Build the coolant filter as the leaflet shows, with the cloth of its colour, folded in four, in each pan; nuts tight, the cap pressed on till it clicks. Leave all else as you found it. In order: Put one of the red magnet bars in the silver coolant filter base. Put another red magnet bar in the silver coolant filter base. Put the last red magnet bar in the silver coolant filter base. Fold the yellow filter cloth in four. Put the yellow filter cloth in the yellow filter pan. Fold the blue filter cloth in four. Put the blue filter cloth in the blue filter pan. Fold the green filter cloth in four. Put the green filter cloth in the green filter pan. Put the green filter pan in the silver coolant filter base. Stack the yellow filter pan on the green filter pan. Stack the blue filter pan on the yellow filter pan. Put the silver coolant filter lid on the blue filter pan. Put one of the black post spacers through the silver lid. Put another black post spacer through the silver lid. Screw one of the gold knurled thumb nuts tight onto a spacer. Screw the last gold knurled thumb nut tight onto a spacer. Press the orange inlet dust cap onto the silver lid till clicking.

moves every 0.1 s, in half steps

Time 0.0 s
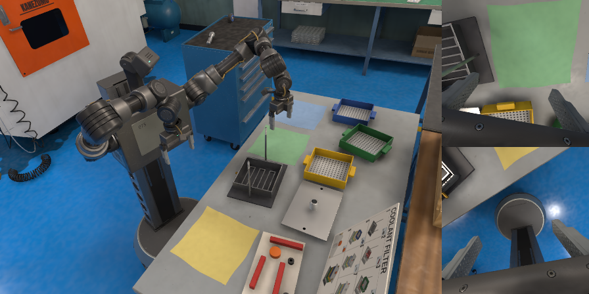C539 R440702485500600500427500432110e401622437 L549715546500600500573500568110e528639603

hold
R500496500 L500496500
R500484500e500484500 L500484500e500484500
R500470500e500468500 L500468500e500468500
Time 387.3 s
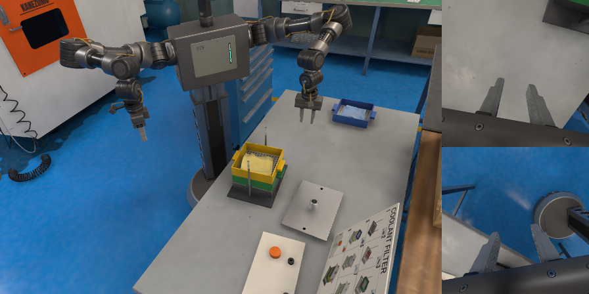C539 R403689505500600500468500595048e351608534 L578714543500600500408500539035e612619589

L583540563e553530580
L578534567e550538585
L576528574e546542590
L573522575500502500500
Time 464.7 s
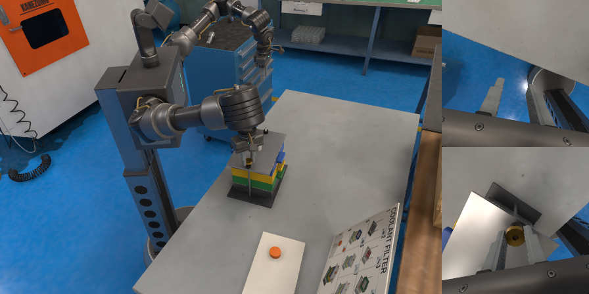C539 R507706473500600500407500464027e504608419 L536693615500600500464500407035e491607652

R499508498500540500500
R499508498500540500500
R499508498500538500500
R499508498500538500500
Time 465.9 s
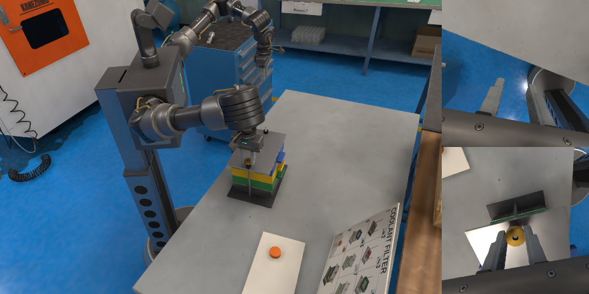C539 R507706473500600500411500546027e504608419 L536693615500600500464500407035e491607653

R497506499500538500500
R497506499500536500500e503500503
R497506499500524500500
hold
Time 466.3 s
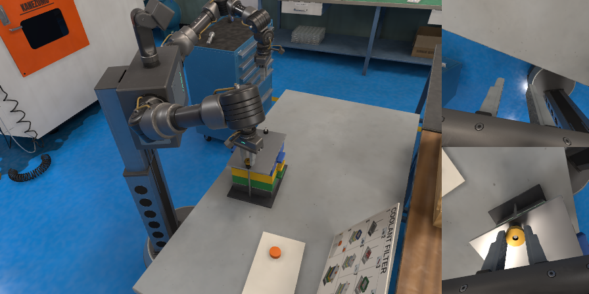C539 R507706473500600500422500563027e504608419 L536693615500600500464500407035e491606653

hold
hold
R500506500500516500500
R500506500500534500500
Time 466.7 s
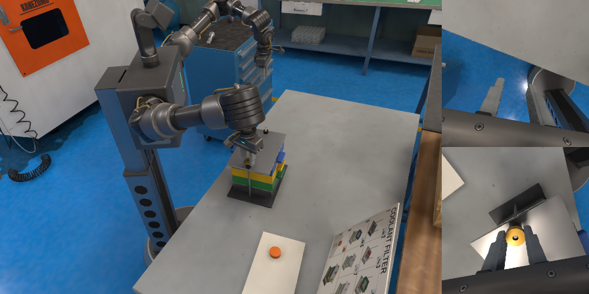C539 R507706473500600500427500568027e504608419 L536693615500600500464500407035e491607653

R500506500500542500500
R500506500500542500500
R500506500500540500500
R500506500500542500500e501500502
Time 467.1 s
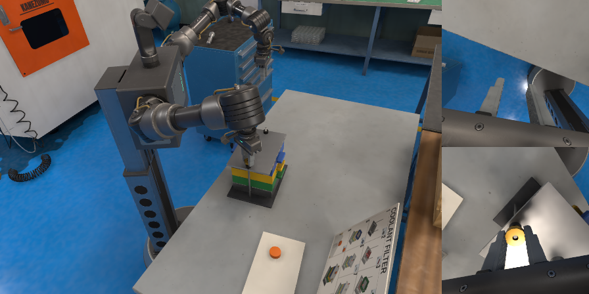C539 R507706473500600500449500586027e504608419 L536693615500600500464500407035e491607653

R500506500500542500500
R500506500500542500500
R500506500500542500500
R500506500500542500500
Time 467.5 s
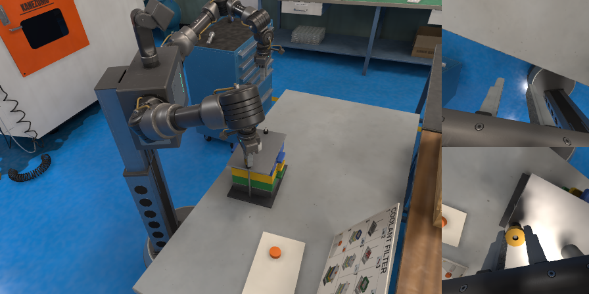C539 R507706473500600500473500596027e504608419 L536693615500600500464500407035e491607653

R500506500500540500500e503502501
R500506500500542500500
R500506500500542500500
R500506500500542500500
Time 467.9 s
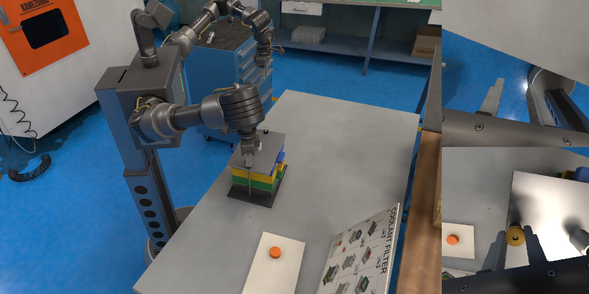C539 R507706473500600500506500600027e504607420 L536693615500600500464500407035e491607653

R500506500500542500500e501498504
R500506500500542500500
R500506500500542500500
R500506500500540500500
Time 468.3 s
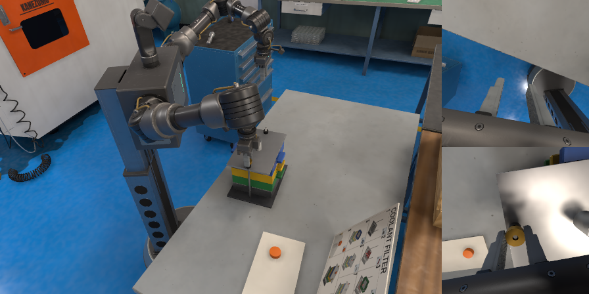C539 R507706473500600500534500594027e504607420 L536693615500600500464500407035e491607653

R500506500500542500500
R500506500500542500500
R500506500500542500500
R500506500500542500500e501500504
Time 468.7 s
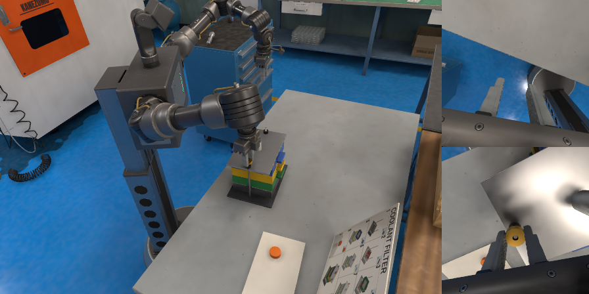C539 R507706473500600500560500580027e504607420 L536693615500600500464500407035e491607653

R500506500500542500500
R501506502500542500500
R501506502500542500500
R501506502500540500500
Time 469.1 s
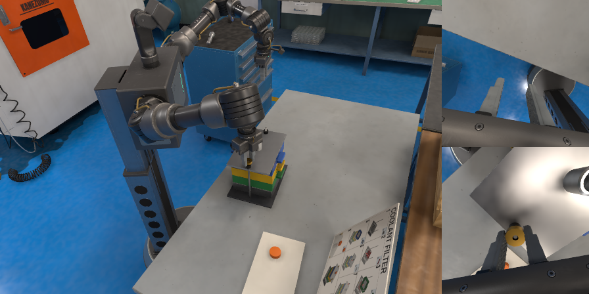C539 R507706473500600500581500559027e504607420 L536693615500600500464500407035e491607652

R501506502500540500500
R501506502500542500500e503500501
R501506502500542500500
R501506502500540500500
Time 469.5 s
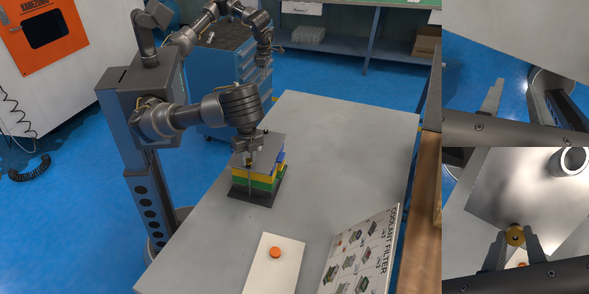C539 R507706473500600500594500534027e504606420 L536693615500600500464500407035e491607652

R501506502500542500500
R501506502500542500500
R501506502500542500500e501498504
R501506502500540500500
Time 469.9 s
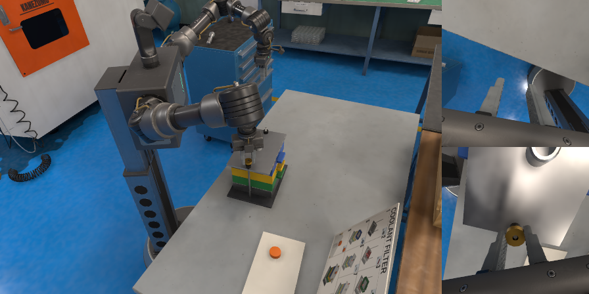C539 R507706473500600500600500505027e504606420 L536693615500600500464500407035e491607653

R501506502500542500500
R501506502500542500500
R501506502500542500500
R501506502500540500500
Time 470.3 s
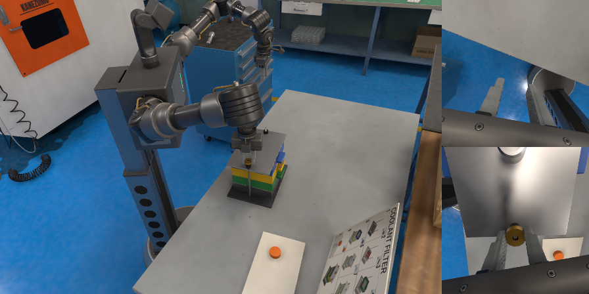C539 R507706473500600500598500480027e504606420 L536693615500600500464500407035e491607652

R501506502500542500500
R500506500500542500500
R500506500500540500500e501498504
R500506500500540500500
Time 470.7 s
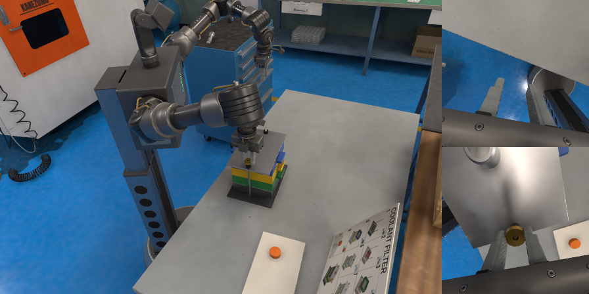C539 R508706473500600500586500449027e504606420 L536693615500600500464500407035e491607653

R500506500500542500500
R500506500500542500500
R500506500500542500500
R500506500500542500500
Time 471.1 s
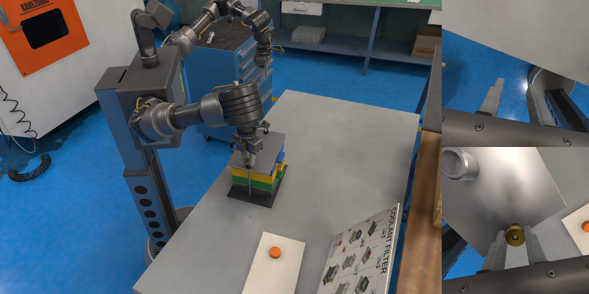C539 R508706473500600500568500426027e504606420 L536693615500600500464500407035e491607652

R500506500500542500500
R500506500500538500500
R500506500500524500500
R500506500500510500500
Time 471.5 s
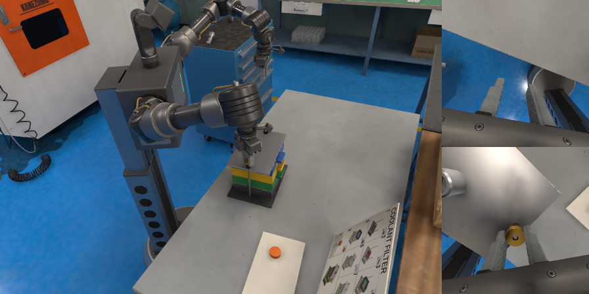C539 R508706473500600500550500414027e504606420 L536693615500600500464500407035e491607652

hold
hold
R500504500500500500514
R500502500
Re499494504
